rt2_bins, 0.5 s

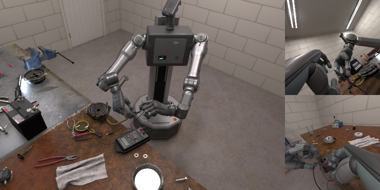R 747 -318 984, 14 66 -74, 97 -24 -2, 10, tips 15 43 148, 28 69 149, 11 71 150, -12 52 66, -26 50 60. L 769 -270 1010, 11 -88 -45, -1 46 -89, 23, tips 20 -27 128, 20 -84 129, 8 -52 88, -12 -48 78, -26 -47 71. Camera 1544 -342 1843, -74 7 -66, 6 100 4

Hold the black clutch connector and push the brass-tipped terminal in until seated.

0 128 128 128 128 128 128 255 128 128 128 128 128 128 128 128 128 128 128 128 128 128 128 147 176 153 128 128 128 170 127 133 135 127 122 135 128 128 128 128 128 128 128 128 128
